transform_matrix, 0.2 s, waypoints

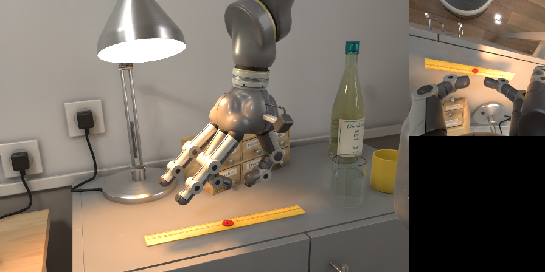R 525 139 92, 2 13 -99, -18 98 12, 27, tips 0 -26 158, 30 121 161, 0 24 160, -30 125 157. Camera -70 375 392, 91 -27 -31, -30 -95 -4
matrix: -0.983 -0.183 0.020 0.525 -0.179 0.975 0.128 0.139 -0.043 0.123 -0.992 0.092; gripper: 0.027; thumb: 0.000 -0.026 0.158; index: 0.030 0.121 0.161; middle: 0.000 0.024 0.160; ring: -0.030 0.125 0.157

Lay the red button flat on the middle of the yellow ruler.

matrix: -0.983 -0.182 0.012 0.509 -0.179 0.976 0.127 0.132 -0.035 0.123 -0.992 0.120; index: 0.030 0.125 0.157; middle: 0.000 0.024 0.161
